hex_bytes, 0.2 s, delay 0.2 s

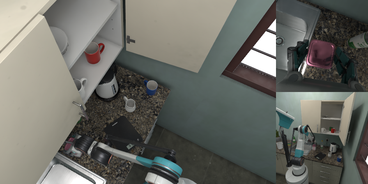R -331 1333 296, -46 87 18, 37 0 93, 86. Camera 1465, 3 90 43, 100 -4 0

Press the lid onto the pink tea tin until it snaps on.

8277F77C78008008006AF
